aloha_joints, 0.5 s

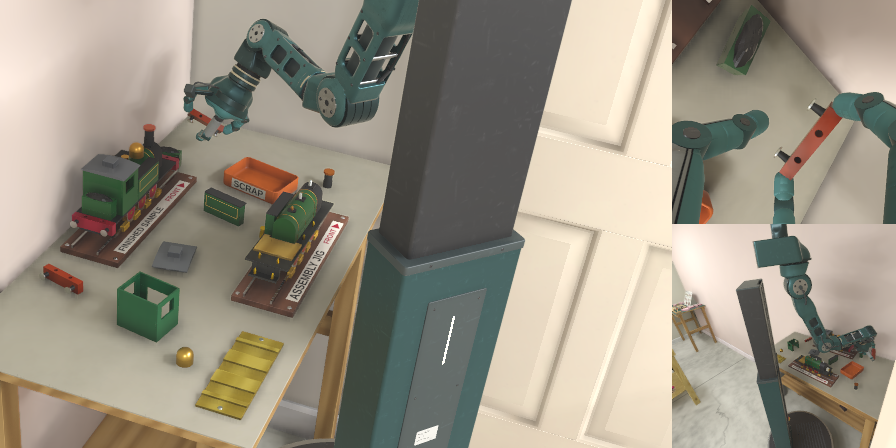R joints -6 14 85 32 -97 35, 538 121 79, 55 18 -81, 71 -61 35, 67, tips 0 -23 153, 45 26 153, -45 26 153. Torso joints 833. Base. Camera -1131 908 1013, 70 -48 -52, -50 -86 12
[-0.097, 0.252, 1.477, 0.560, -1.690, 0.611, 0.46, 0.000, -0.023, 0.153, 0.045, 0.026, 0.153, -0.045, 0.026, 0.153, 0.833, 0.000, 0.000, 0.000]

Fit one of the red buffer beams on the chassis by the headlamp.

[-0.191, 0.065, 1.826, 0.085, -1.876, 0.030, 0.35, 0.000, -0.023, 0.153, 0.029, 0.017, 0.151, -0.029, 0.017, 0.151, 0.833, 0.000, 0.000, 0.000]
